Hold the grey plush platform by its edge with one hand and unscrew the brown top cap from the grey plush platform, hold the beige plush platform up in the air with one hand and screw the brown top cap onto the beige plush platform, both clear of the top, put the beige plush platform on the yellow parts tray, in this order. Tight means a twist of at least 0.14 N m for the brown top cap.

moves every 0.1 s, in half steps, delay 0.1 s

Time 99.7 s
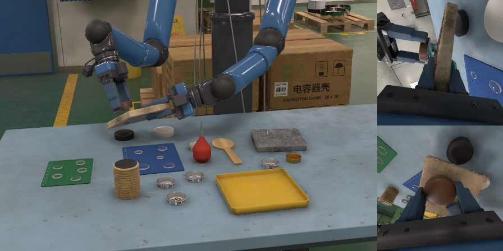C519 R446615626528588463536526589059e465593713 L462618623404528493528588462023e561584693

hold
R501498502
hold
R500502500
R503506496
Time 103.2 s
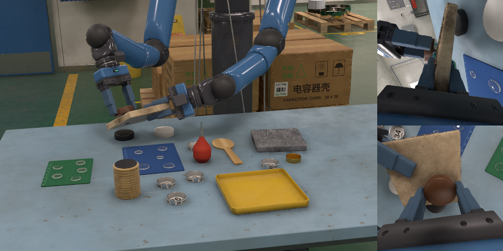C519 R447618625529588463428494431059e465593713 L463618623404528492529588462023e561584693

R502502499529596461500
R502502499527588464500
R502502499516554479500
hold
hold
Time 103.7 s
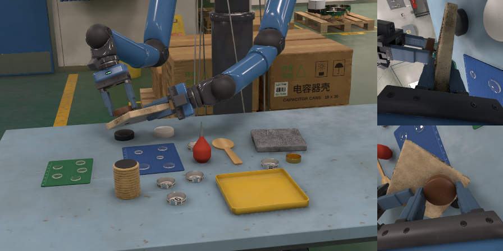C519 R447618625529588463406533505059e465593713 L463618623404528492529588462023e561584693

R500500500499502503500
hold
hold
R501498502500500500500
hold
hold
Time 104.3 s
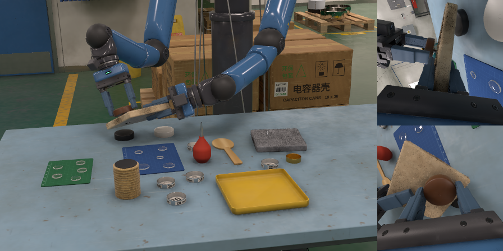C519 R447617625529588463406533506059e465593713 L462618623404528493528588462023e561584693

hold
R500500500500500500510
hold
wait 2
R500500500499496503500
R502500499488466517500
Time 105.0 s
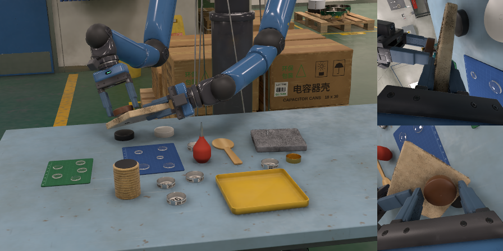C519 R447618625529588463406533506069e465593713 L462618623404528493528588462023e561584693

R502500499476428532500
R501500502471410539500
R501500502469404540500
R500498500469404540500
R500498500469404540500
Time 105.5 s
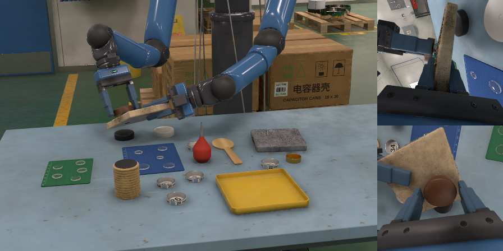C519 R447618625528588462418501442069e466593714 L462618623404528493528588462023e561584693

R500498500470404542500
R501498502470406542500
R501498502470404542500
R501498502471404541500
R500498500471404539500
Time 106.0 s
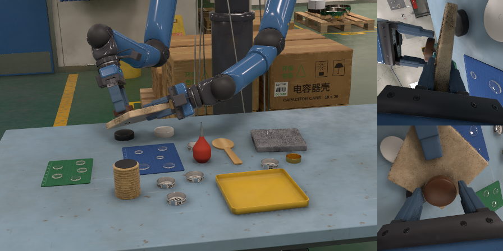C519 R447618625528588462503460409069e466593714 L462618623404528493528588462023e561584693

R500498500469404540500
R498498501470404542500
R499498503470406542500
R501498502470406542500
R501500502470404542500
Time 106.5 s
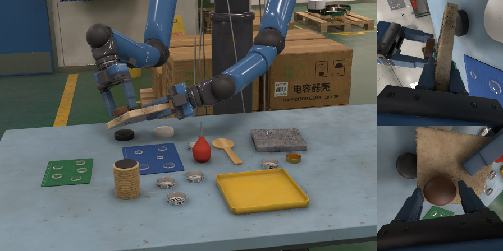C519 R447617625528588462584459466069e465593714 L462618623404528493528588462023e561584693

R500500500471404541500
R500498500471404541500
R500498500469404540500
R501498502469404540500
R501498502470406542500
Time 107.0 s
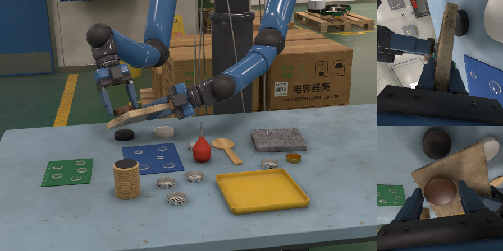C519 R447617625528588462582499557069e465593714 L462618623404528493528588462023e561584693

R501498502470406542500
R501498502470404542500
R500498500470404542500
R500498500471404541500
R500498500471404541500
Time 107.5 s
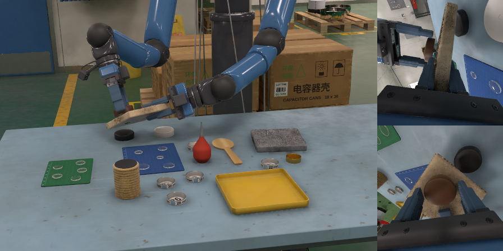C519 R447617625528588462498540592069e466593714 L462618623404528493528588462023e561584693

R501498502469404540500
R501500502471408539500
R499500503480438528500
R500498500492476511500
R500498500
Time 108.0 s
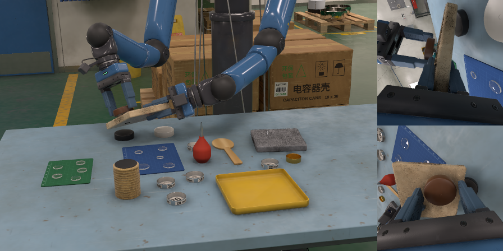C519 R447617625528588462422543545069e465593714 L462618623404528493528588462023e561584693

R500498500500500500460
R501500502500500500460
R501500502500500500460
hold
R500498500500500500460
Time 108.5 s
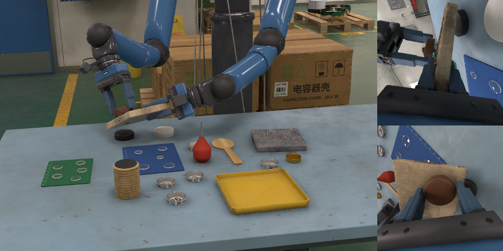C519 R447617625528588462421543543060e465593714 L462618623404528493528588462023e561584693

R500498500500500500490
R500498500501504497490
R500498500511534486490
R500498500522572469500
R501498502528592461500
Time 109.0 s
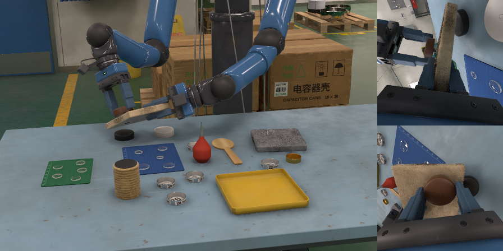C519 R447617625528588462434546559059e465593713 L462618623404528493528588462023e561584693

R501498502529596459500
R500500500529596459500
R500500500529596459500
R500498500529596459500
R500498500529596461500
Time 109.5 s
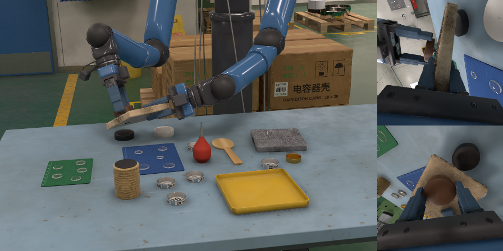C519 R447617625528588462527531591059e465593714 L462618623404528493528588462023e561584693

R500498500529596461500
R500500500529596459500
R500500500529596459500
R500498500529598461500
R500498500529598461500
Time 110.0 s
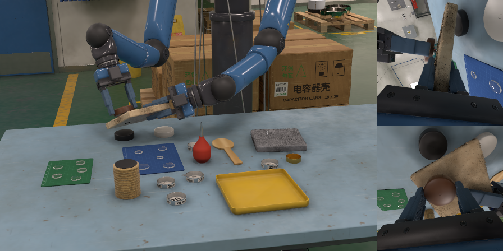C519 R447617625529588463593484533059e465593713 L462618623404527493528588462023e561584693

R500500500529596461500
R500500500529596461500
R500500500529596461500
R500500500531598460500
R500500500531596460500
